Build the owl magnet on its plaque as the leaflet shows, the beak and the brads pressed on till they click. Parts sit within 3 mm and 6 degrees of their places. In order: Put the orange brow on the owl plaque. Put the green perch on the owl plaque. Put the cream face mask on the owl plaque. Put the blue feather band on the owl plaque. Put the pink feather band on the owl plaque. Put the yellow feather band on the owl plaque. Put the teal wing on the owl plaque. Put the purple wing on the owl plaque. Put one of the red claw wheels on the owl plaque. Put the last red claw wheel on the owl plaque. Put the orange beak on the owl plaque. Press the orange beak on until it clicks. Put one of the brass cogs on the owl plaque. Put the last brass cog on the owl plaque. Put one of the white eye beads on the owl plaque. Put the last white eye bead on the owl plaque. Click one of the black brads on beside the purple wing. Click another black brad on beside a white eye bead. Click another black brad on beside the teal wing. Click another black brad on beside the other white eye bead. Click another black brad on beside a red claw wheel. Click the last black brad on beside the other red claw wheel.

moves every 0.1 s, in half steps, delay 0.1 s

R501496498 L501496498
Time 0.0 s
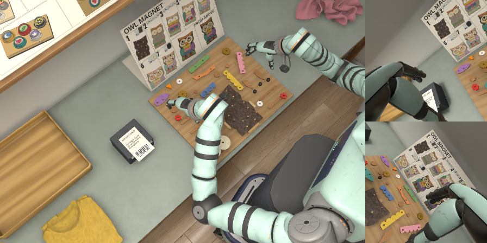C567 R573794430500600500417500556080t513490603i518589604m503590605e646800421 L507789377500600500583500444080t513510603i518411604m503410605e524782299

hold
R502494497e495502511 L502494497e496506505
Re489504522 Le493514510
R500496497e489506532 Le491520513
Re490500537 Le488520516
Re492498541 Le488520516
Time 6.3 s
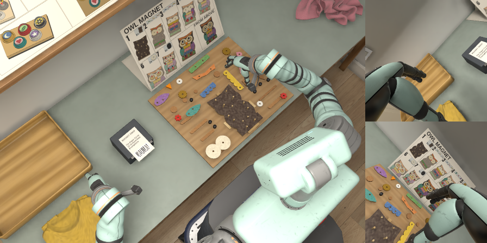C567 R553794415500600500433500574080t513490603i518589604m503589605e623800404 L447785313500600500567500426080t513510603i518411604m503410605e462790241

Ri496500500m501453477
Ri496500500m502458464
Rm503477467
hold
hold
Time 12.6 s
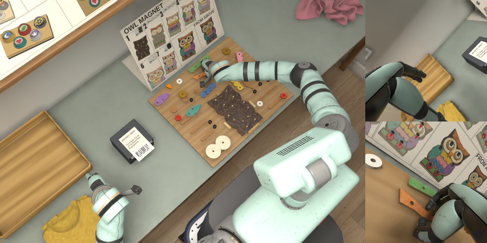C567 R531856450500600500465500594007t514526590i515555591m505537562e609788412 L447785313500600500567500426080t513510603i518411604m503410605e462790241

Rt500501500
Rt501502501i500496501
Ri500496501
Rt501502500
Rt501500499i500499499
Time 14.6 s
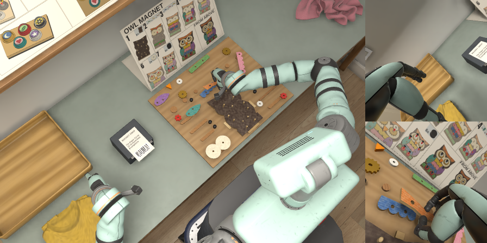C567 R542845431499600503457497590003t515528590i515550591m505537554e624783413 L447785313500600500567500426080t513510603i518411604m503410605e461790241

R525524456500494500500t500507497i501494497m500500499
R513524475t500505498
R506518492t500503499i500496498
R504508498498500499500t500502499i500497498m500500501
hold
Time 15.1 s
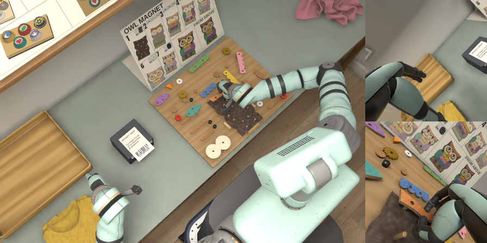C567 R546850423499600503454496589003t514528590i515550592m505538553e629786411 L447785313500600500567500426080t513510603i518411604m503410605e462790241

R501498498m500500502
hold
hold
R501496498499496504500
R501496498500492507500
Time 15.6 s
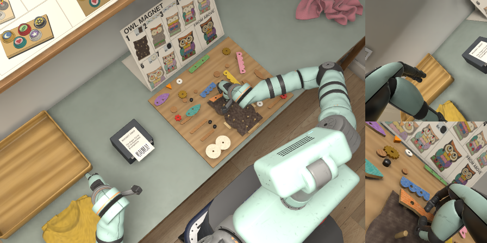C567 R546850423498600503453497588003t514528590i515550591m505538555e630786411 L447785313500600500567500426080t513510603i518411604m503410605e462790241

R501500498499490512500
R501502498499488514500
R502502497499492512500
R501504498498496506500
R500506500
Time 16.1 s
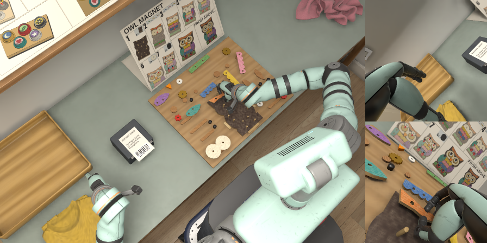C567 R546851422489599501447493584003t514528590i515550591m505538555e634785410 L447785313500600500567500426080t513510603i518411604m503410605e462790241

R501508498
hold
hold
hold
R503492500
R503488500
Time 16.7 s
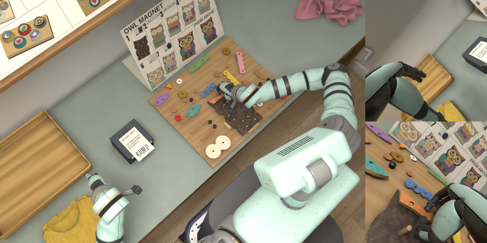C567 R546853422488599501447493584003t514528590i515550591m505538555e634786409 L447785313500600500567500426080t513510603i518411604m503410605e462790241

R501488498
R500488500
hold
R501496498
hold
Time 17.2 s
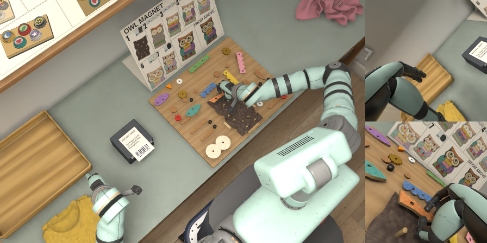C567 R546851423488599501447493584003t514528590i515550591m505538555e634785410 L447785313500600500567500426080t513510603i518411604m503410605e462790241

hold
R501500498498500503500
R501502498495500506500
R503500500495500506500
R503500500496502505500
R503504500
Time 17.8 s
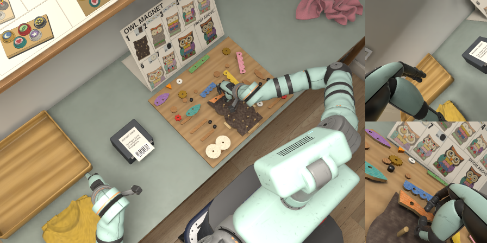C567 R546851422484599498447494585003t514528590i515550591m505538555e636785409 L447785313500600500567500426080t513510603i518411604m503410605e462790241

R501506498
R501504498
hold
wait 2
R501498498
R501500498i500498499
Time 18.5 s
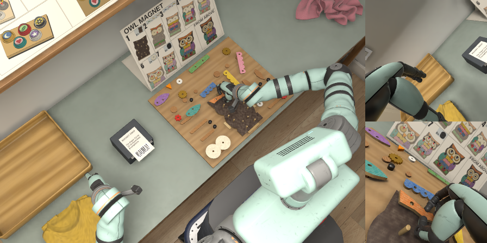C567 R546853422484599497448494585003t514528590i515550591m505538555e636786409 L447785313500600500567500426080t513510603i518411604m503410605e462790241

Rt500501500i500499500
Rt500499500i500501500
Rt500498500i500501500
Rt500498500i500502500
Rt500497500i500503499
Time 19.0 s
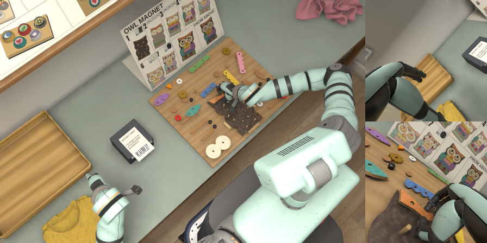C567 R546853422484599497448494585005t514526590i515551591m505538555e636786409 L447785313500600500567500426080t513510603i518411604m503410605e462790241

Rt500496500i500505500m500500501
Ri499504500m500499504
Rm500500505
Ri499502500m500500505
Rm500500503
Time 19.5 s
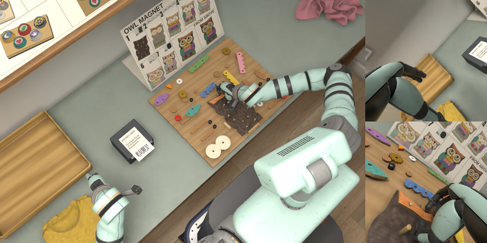C567 R546853422484599498448494585011t514522590i514556591m505537558e636786409 L447785313500600500567500426080t513510603i518411604m503410605e462790241

Rm500499502
hold
Rm500500501
hold
R500488500
R499476502t500496500i500503500
R493464512500498497500
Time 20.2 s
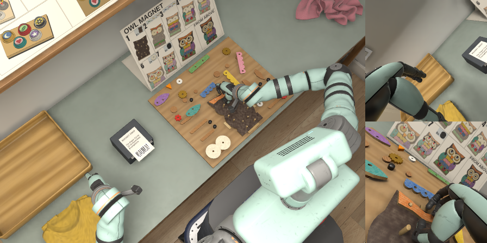C567 R546852422484599498448494585012t514522590i514557591m505537562e636786409 L447785313500600500567500426080t513510603i518411604m503410605e462790241

R483458530499496494500i500503500e481464523
R469468556499492492500e461464526
R456480580498490489500e444472526
R449488589499490487500
R448492591499490487500
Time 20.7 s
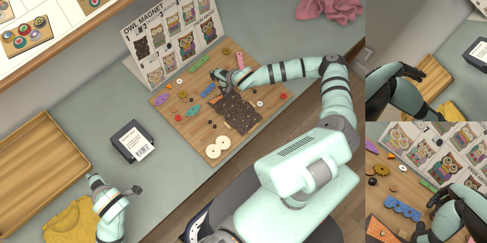C567 R539845435491599496443498582018t514518590i514561591m505537562e628778415 L447785313500600500567500426080t513510603i518411604m503410605e461790241

R451494588499488487500
R455500581501490488500
R466510564502492491500
R477520545502494494500
R488522523502498497500
